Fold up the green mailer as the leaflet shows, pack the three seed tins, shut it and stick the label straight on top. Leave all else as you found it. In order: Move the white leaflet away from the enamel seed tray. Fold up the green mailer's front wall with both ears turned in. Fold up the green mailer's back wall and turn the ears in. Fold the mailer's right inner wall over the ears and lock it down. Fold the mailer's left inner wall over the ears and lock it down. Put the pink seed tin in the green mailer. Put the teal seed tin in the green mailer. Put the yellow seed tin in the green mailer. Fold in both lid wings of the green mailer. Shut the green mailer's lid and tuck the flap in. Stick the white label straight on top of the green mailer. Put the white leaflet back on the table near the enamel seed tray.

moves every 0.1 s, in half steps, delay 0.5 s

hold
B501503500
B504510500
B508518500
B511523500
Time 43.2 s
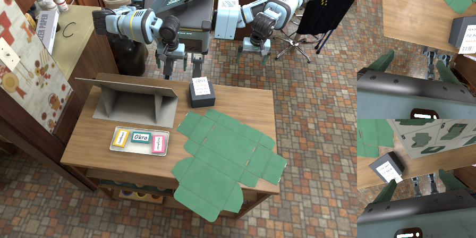C559 R489704438501600500401501516110e419662466 L582710449500600501401500515110e633660507

B511523500
B508518500
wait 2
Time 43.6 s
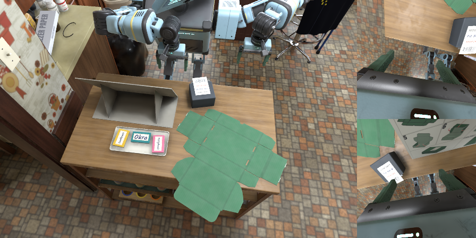C559 R492704437501600500401501516110e422662464 L586709447501600501401501515110e636660505

hold
hold
hold
hold
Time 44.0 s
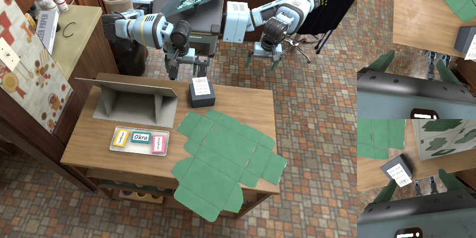C559 R500704431500600500401500516110e429662460 L594710442500600501401500515110e643660500

hold
hold
hold
R504500501501500498500
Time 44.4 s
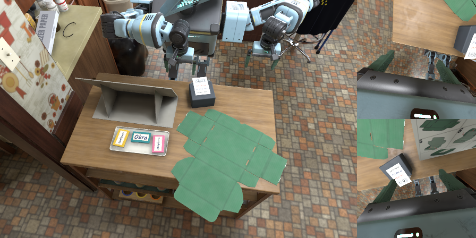C559 R499704432501600500401501516110e429662460 L593710442500600501401500515110e643660500

R507500504503500497500
R510500509504502493500
R513500512507502490500e493500502
R518500516509502486500e492496504
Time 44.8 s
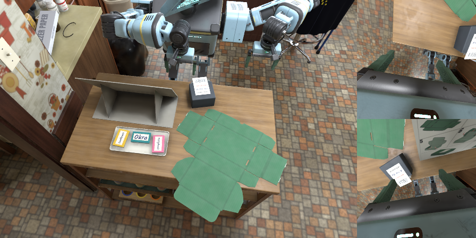C559 R499704432501600500401501516110e429662460 L593710442500600501401500515110e643660500

R523498520511504485500e493500502
R528496523514506481500e491502501
R532494525515508478500e489504501
R535490528518508474500e487504502
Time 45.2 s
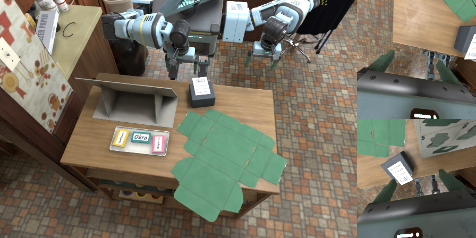C559 R501704434506600503402505517110e428662460 L593710442500600501401500515110e643660500

R539484531522510471500e487502502
R542478534524512470500e486500504
R544472534527514468500e484504503
R545464531529518467500e484504503
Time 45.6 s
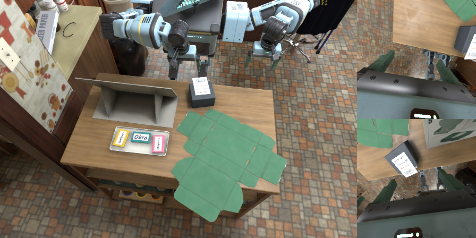C559 R507703438520597512404517522110e426662460 L593710442500600501401500515110e643660500

R546454529532520466500e482506503
R547448525536522465500e482506503
R544440520538526464500e480506504
R541432511541528462500e477506506
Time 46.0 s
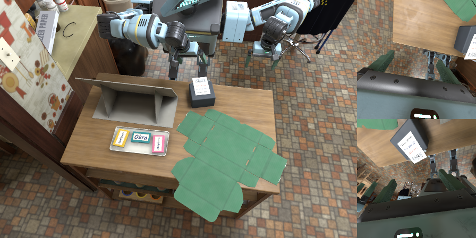C559 R516699445542587526412532535110e423663461 L593710442500600501401500515110e643660500

R537426503545530464500e477508506
R532420491549534465500e477508506
R525418479551536463500e477506507
R516418463553538464500e475510507
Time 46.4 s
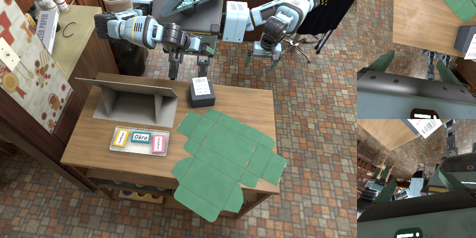C559 R526687451567565536430541558110e420663462 L593710442500600501401500515110e643660500

R507424450558540468500e475510507
R498430439561542471500e477508507
R489440427563544473500e476506509
R479452418567544475500e474510509
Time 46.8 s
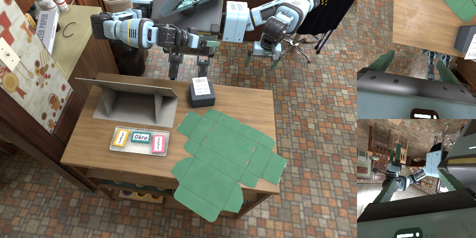C559 R533670449589530533458531585110e415664463 L593710442500600501401500515110e643660500

R469468411568544477500e477512507
R461488404571544480500e476510509
R452506404572544483500e478508510
R441520406574546483500
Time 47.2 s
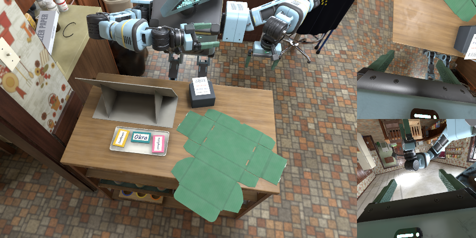C559 R533657438599502513487499599110e412666465 L593710442500600501401500515110e643660500

R428532409576546484500e472510515
R415538415576546486500e469506520
R406546425578546486500e470502522
R397550439578546484500e472500523
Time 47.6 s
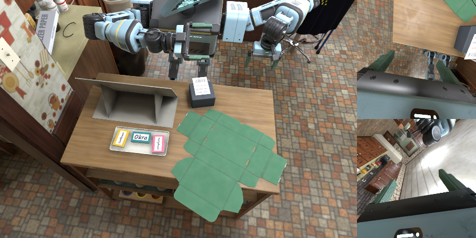C559 R526651418597488477514449585110e406667467 L593710442500600501401500515110e643660500

R389548453577546482500e468500528
R386546469575544481500
R390546489575540479500
R399544508574536479500
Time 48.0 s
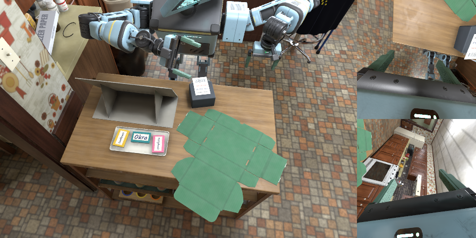C559 R510659400582501443527411536110e400669470 L593710442500600501401500515110e643660500

R408544526573532481500e470498535
R418542542571528480500e475494534
R428534555569524481500
R440530565564520482500
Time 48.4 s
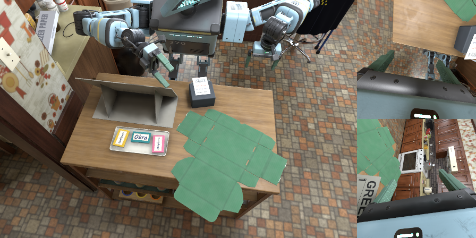C559 R486669391562530427515405474110e393669476 L593710442500600501401500515110e643660500

R450520573562516482500
R457512579560512483500e480502530
R462504582555508484500e480502531
R466498582553504485500e481506528
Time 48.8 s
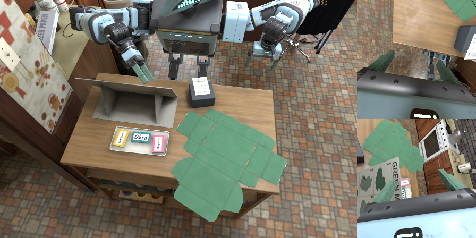C559 R467679398553558438490432428110e387669483 L593710442500600501401500515110e643660500

R471492581548500486500e484504524
R473486580544498486500e486502525
R474482576541498488500
R476482572537496488500
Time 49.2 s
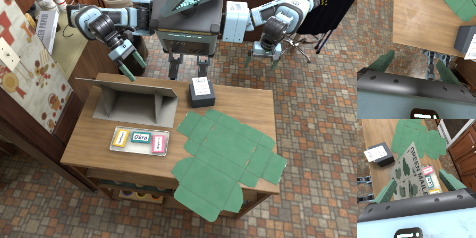C559 R456682414557573463474473407110e381671490 L593710442500600501401500515110e643660500

R477480566533494489500
R477478560530492491500e493500517
R481478555525492493500
R483480549521492494500
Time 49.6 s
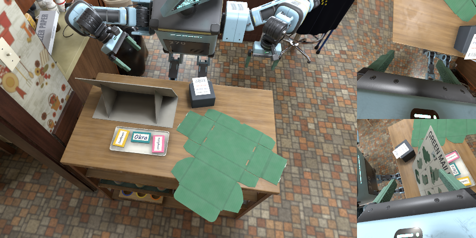C559 R449680432565575489472510404110e377672496 L593710442500600501401500515110e643660500

R483484543518492495500
R483486535516494495500
R487488527512494495500
R491490522509496497500
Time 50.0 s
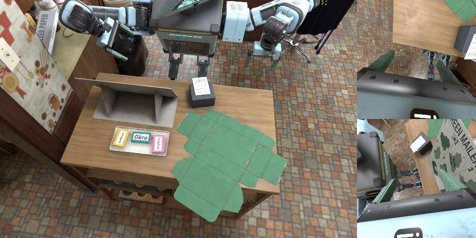C559 R444675447571570511479536409110e374673502 L593710442500600501401500515110e643660500

R493492515507496498500
R496496507
hold
hold
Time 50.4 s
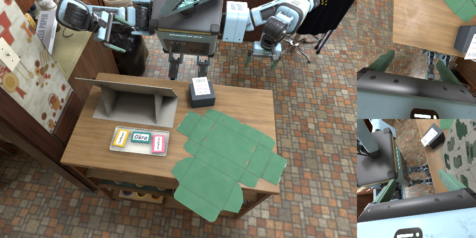C559 R441672455573565522484547413110e373674503 L593710442500600501401500515110e643660500

hold
L503500499
R500500500 L505500497499498502500
L509500497497496503500
